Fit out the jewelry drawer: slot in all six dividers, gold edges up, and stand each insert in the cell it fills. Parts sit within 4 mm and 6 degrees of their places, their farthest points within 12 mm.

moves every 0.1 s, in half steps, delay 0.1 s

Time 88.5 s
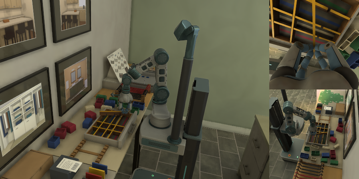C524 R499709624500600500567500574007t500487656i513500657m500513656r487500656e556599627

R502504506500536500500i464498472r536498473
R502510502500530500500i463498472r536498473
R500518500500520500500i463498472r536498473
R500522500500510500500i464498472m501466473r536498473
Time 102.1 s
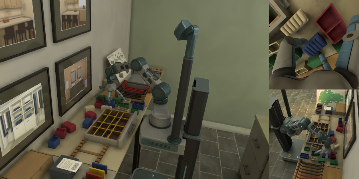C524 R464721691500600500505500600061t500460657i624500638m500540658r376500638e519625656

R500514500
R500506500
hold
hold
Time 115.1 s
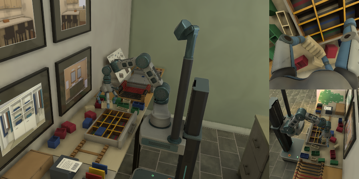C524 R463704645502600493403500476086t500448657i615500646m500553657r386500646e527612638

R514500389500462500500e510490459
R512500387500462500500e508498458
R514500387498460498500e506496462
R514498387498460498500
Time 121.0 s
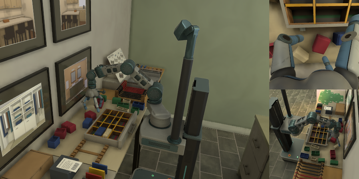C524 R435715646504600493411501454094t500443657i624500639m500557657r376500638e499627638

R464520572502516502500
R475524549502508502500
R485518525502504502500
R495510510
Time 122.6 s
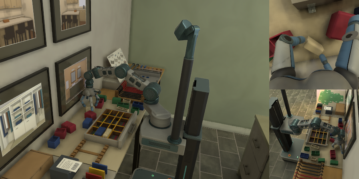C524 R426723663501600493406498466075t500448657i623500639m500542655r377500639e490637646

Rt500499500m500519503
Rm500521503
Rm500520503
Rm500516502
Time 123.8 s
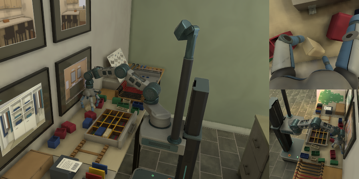C524 R426722663502600494406500465091t500446657i624500638m500556659r376500638e490637645

R494486500m500500498
hold
R498498500
hold
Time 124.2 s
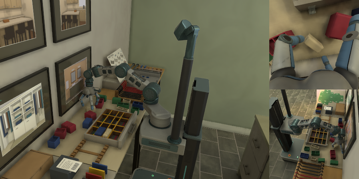C524 R426720663502600494406500466088t500446657i624500638m500553657r376500638e490636645

hold
R498494500t500507500m500494501
R500488500t500512500m500489501
R504488498500504500500t500512500m500489501
R508494498502510500500t500512500m500488500
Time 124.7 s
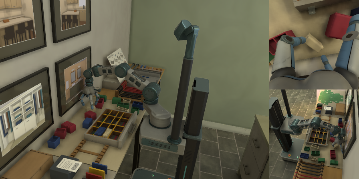C524 R426719663502600493406500466074t500454658i624500638m500547658r376500638e490635645

R512498497504520500500t500511500m500488500e516494495
R514500495504528502500t500505499i499500501m500491498r501500501
R516500495504534504500t500504500i500500499m500496500r499500500
R516500495506538504500t500505499i499500501m500493498r501500501
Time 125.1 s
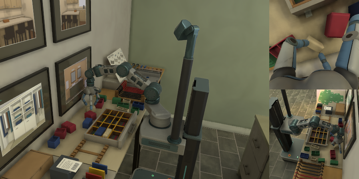C524 R428718662500600496402499482050t500465657i624500638m500535657r376500638e494633644

R514500493506538502500t500512496i495500504m500483494r506500505
R508498496506538502500t500503499i500500501m500496499r501500500
R502500498508538502500t500497501i501500499m500504502r498500499
R496500500508538500500
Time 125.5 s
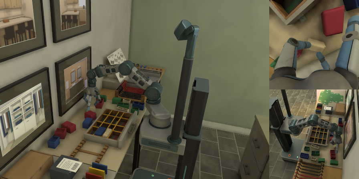C524 R430718661498600501401498510034t500473655i622500640m500525654r379500640e497629642

R492500498506538500500t500496502
R488500501506538500500
R488500501508538500500
R490500499508538500500
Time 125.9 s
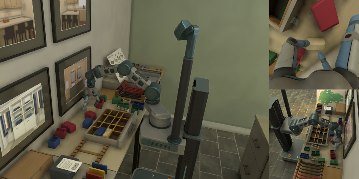C524 R429718662499600506407497537046t500467658i624500638m500532657r376500638e495629639

R494500500508538498500
R496500500508538498500e483514487
R496500498508538498500
R500500498506534498500
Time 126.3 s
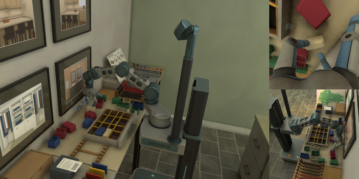C524 R427718661503599511421495561047t500467658i624500638m500533657r376500638e492630636

R500504500504526498500
R500508500504518498500
R500510500502510498500
R500510500
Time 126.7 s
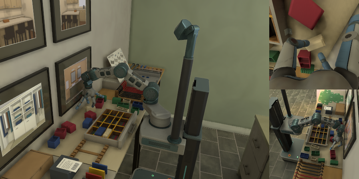C524 R427719662507599514433494574047t500467658i624500638m500533657r376500638e489632635

R500506500500500500500
hold
hold
hold
hold
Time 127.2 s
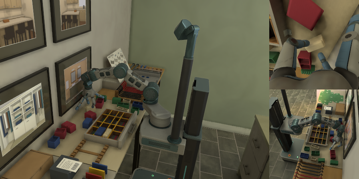C524 R427720661507599514434494575047t500467658i624500638m500533657r376500638e488633634

R500504500
R498510500
R500520500500502500500
R500526498
R500524500
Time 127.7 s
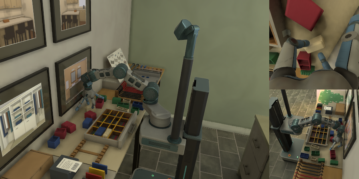C524 R427722662507599514434494575047t500467658i624500638m500533657r376500638e488634635

R500516500
hold
hold
hold
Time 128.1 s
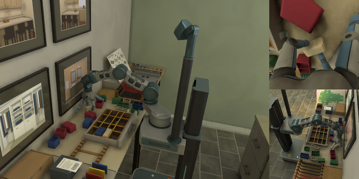C524 R427726661507599514434494575047t500467658i624500638m500533657r376500638e487635635

hold
R500500500t500506500m500495500
hold
Rt500506500m500495500
Rt500506500m500495500
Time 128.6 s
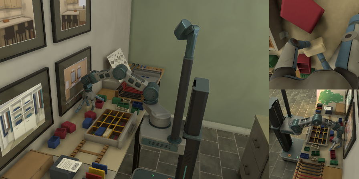C524 R427726661507599513434494575038t500472658i624500638m500529657r376500638e487635635

Rt500506500m500495500
Rt500501500m500498500
Rt500502498i499500501m500496498r501500501
Ri497500503r503500503
Rt500505498i496500503m500494498r504500503
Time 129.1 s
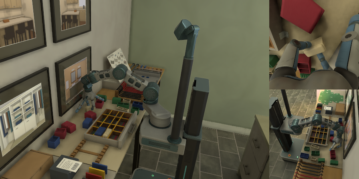C524 R427726661507599513434494575033t500475658i624500638m500527658r376500638e487635635

Ri496500503r504500503
hold
Rt500504499i495500504r505500504
hold
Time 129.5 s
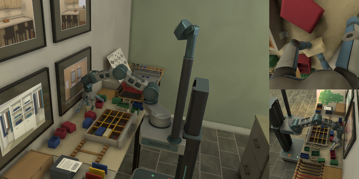C524 R427726661507599513434494575032t500476657i619500642m500527658r381500642e487635635

R500498500
R500492500500498500500
R504480498
R518456493500492500500
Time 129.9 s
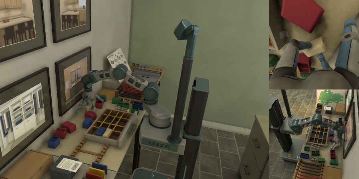C524 R427725661507599514434494575032t500476658i615500645m500527658r384500645e487635635

R533434488500484500500
R555426481500474500500
R575434472500466500500
R592456465500462500500
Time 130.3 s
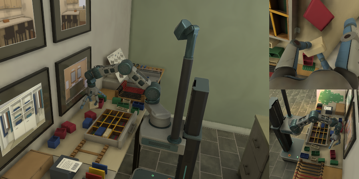C524 R436712658504599515424494564032t500476658i615500645m500527658r385500645e496625633

R604478462500462498500e606448488
R608494460500462498500
R608500460498460498500
R608500460498460498500
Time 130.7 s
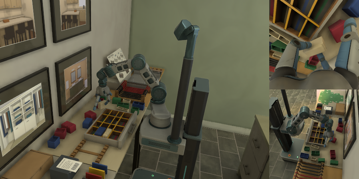C524 R457708650500599516409493541032t500476658i615500645m500527658r385500645e518613631

R606500460498462498500
R602498463500462498500
R596500465500462498500
R579502472498466498500
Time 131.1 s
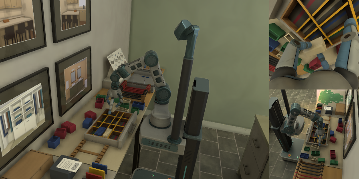C524 R479708642495599515401493513032t500476658i615500645m500527658r385500645e539604628

R557506479498474498500
R531512486500484498500
R516518493500492498500
R506516498
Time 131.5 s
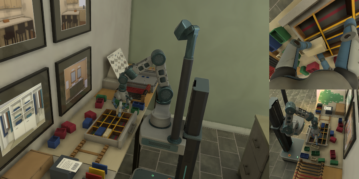C524 R490710638493599514400494496032t500476658i615500645m500527658r385500645e551601627

R502512502
hold
hold
hold
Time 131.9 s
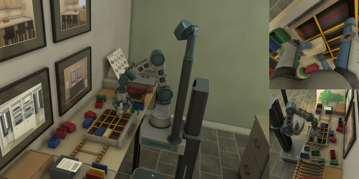C524 R490712639494599514400494496032t500476658i615500645m500527658r385500645e550602627

R500500500500502502500
R500502498502504506500
R502510498
R502518500502502502500
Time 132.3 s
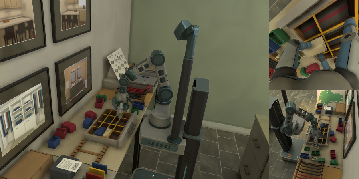C524 R490712638492599515400492497032t500476658i615500645m500527658r385500645e550602627

R500526502
R500530500e484512497
R500532500500500502500
R502528500
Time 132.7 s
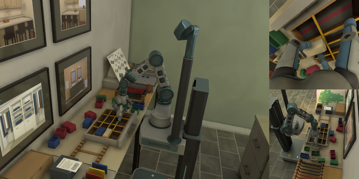C524 R490718639492598515400492498032t500476658i615500645m500527658r385500645e547603626

R500520500
R500510500
R500504498
hold
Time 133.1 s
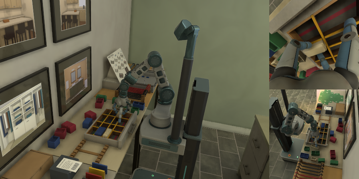C524 R490721639491598516400491498032t500476657i615500645m500527658r385500645e545604626

hold
R498502500t500501500m500497499
Rt500501500m500501500
Rt500498500m500502500
R500500500t500496500m500504500
R498492500t500488500i502500498m500510500r498500498
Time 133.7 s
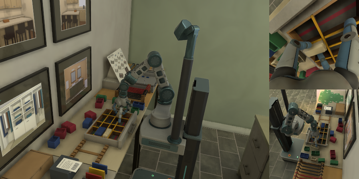C524 R490721638491598516400491498035t500475657i615500645m500529658r385500645e545604626

R494482500500502500500t500476499i505500496m500520499r495500496
R476472499498508498500t500475500i507500494m500522499r493500495
R452466499496514498500t500483500i506500495r494500495
R422476498494522498500i505500496
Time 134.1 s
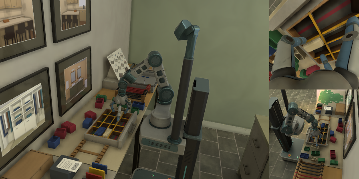C524 R487717638492599515400492502078t500451657i620500641m500548658r379500641e545604626

R402492495492530496500m500503500r498500498
R388500496492536496500
R384500496492538496500
R384500496490538499500e402542509
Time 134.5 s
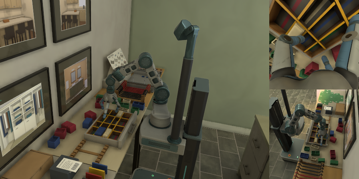C524 R466715637498599510403495524087t500447658i624500638m500553658r377500639e530608628

R384502496490536501500e408546509
R388504496490534501500e410546509
R396508496490532503500e416550510
R418516496494526502500
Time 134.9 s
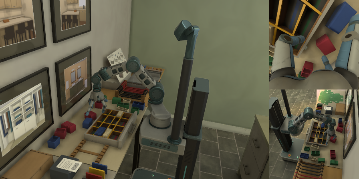C524 R443716636501600503413500549087t500447658i624500638m500553658r377500639e509618629

R444522499496516502500
R470520500498508502500
R488512501
hold
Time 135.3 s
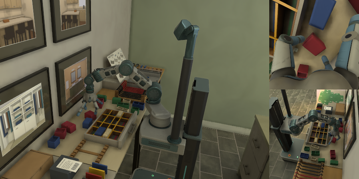C524 R432720636501600500419501559087t500447658i624500638m500553658r376500639e498625630

hold
R502504500
R502510500
R500520500500502500500
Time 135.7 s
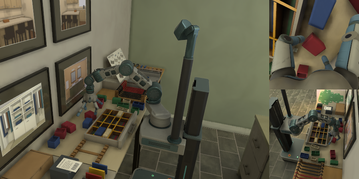C524 R432720636500600500419500558087t500447658i624500638m500553658r376500639e498625630

R500528500
R500524500
R500514500
R500506500
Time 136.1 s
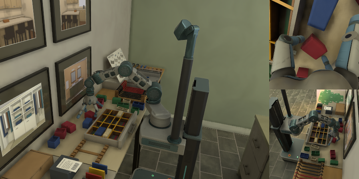C524 R432725636501600500419500559087t500447658i624500638m500553658r376500639e496627630

hold
hold
hold
Rt500505500m500495500
hold
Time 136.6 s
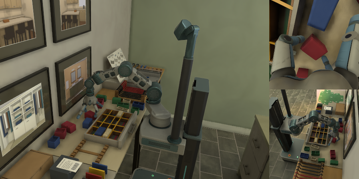C524 R432726636500600500419500559087t500447658i624500638m500553658r376500639e496627630

Rt500505500m500495500
Rt500505500m500495500
Rt500505500m500495500
Rt500505500m500495500
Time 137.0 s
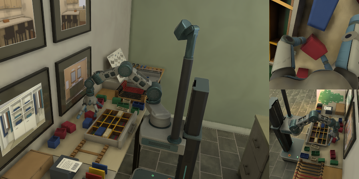C524 R432725636500600500419500559075t500453658i624500638m500547658r376500639e496627630

Rt500502499m500497499
Rt500502499i498500502m500496499r502500501
Ri497500503r503500503
Ri496500504r504500504
Rr506500505
Rr503500503
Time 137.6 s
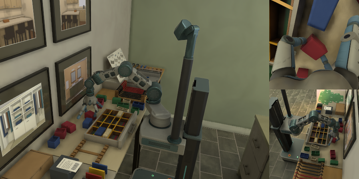C524 R432726636500600500419500559073t500454657i621500641m500547658r380500641e496627630

hold
Ri499500501r501500501
R500492500r500500499
R502480500500502500500
R508456500500510500500
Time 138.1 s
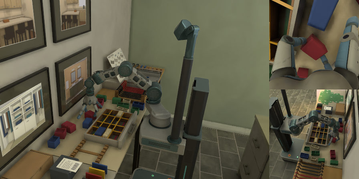C524 R432725636500600500419500559073t500454657i619500643m500547658r383500644e496627630

R516434499500518500500r503500502
R532424498500526500500r502500502
R546434500500532500500
R564456501500538500500
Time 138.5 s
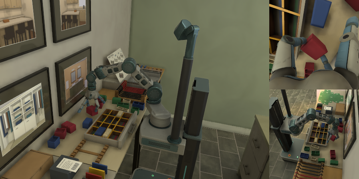C524 R437712636500600500429500571073t500454657i619500643m500547658r384500645e502620630

R580480500498540500500
R594494499498538500500
R604498498500538498500e590472501
R612498498500538498500e594474499
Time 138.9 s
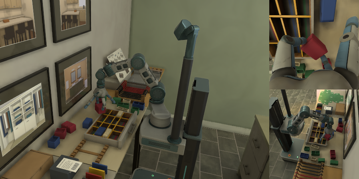C524 R454708636499600500452500587073t500454657i619500643m500547658r384500645e517612631

R614498498500540498500
R612500498498540498500
R610500498498538498500
R606498500500538498500
